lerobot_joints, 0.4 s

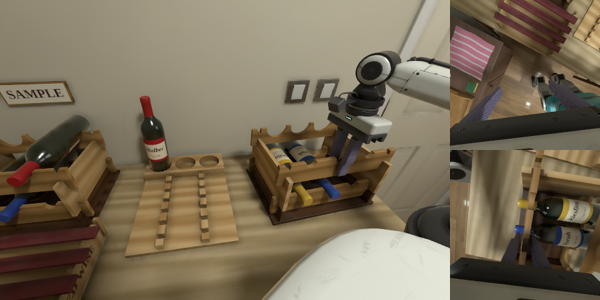R joints 77 117 -67 110 99 -99 -65, 225 -571 171, -1 0 -100, 87 -50 0, 28. L joints -9 126 44 109 135 -103 42, 320 300 359, 0 0 -100, 0 -100 0, 128. Torso joints 384. Base. Head -43 34. Camera 135 -60 511, 61 -56 -56, -68 -73 0
{"right_j1.pos": 76.9, "right_j2.pos": 116.6, "right_j3.pos": -67.2, "right_j4.pos": 110.2, "right_j5.pos": 99.1, "right_j6.pos": -98.5, "right_j7.pos": -64.6, "right_grip.pos": 22, "left_j1.pos": -9.0, "left_j2.pos": 126.2, "left_j3.pos": 43.6, "left_j4.pos": 109.4, "left_j5.pos": 135.4, "left_j6.pos": -102.6, "left_j7.pos": 41.9, "left_grip.pos": 100, "t1.pos": 384.1, "forward.pos": 0.0, "left.pos": 0.0, "turn_left.pos": 0.0, "pan.pos": -42.9, "tilt.pos": 34.3}

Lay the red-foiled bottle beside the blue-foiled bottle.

{"right_j1.pos": 68.3, "right_j2.pos": 114.0, "right_j3.pos": -53.1, "right_j4.pos": 110.5, "right_j5.pos": 104.4, "right_j6.pos": -102.9, "right_j7.pos": -59.2, "right_grip.pos": 22, "left_j1.pos": -9.1, "left_j2.pos": 126.3, "left_j3.pos": 43.6, "left_j4.pos": 109.3, "left_j5.pos": 135.4, "left_j6.pos": -102.6, "left_j7.pos": 41.9, "left_grip.pos": 100, "t1.pos": 383.7, "forward.pos": 0.1, "left.pos": -0.1, "turn_left.pos": 0.0, "pan.pos": -42.9, "tilt.pos": 34.3}
